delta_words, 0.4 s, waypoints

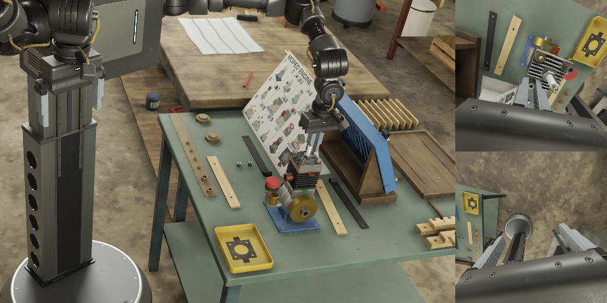R -209 696 1076, 0 100 0, -71 0 -70, 110. L 414 1040 1573, 0 100 0, -91 0 -42, 12. Base. Camera 2086, 9 57 82, 99 -15 0

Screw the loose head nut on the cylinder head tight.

R right 0 L right 0 cw 58 close 12 B500500500
